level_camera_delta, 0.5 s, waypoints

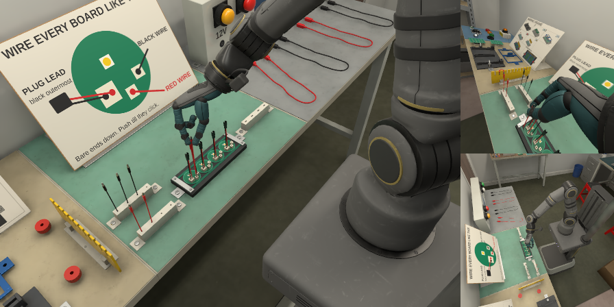R -96 480 486, -7 90 -44, -99 0 16, 0, tips 13 30 104, 14 44 105, 5 37 59. Base. Camera 635, -3 73 68, 100 4 0

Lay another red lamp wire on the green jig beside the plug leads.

R523514553500500500501t501505499i500496499m500500500 B500500500
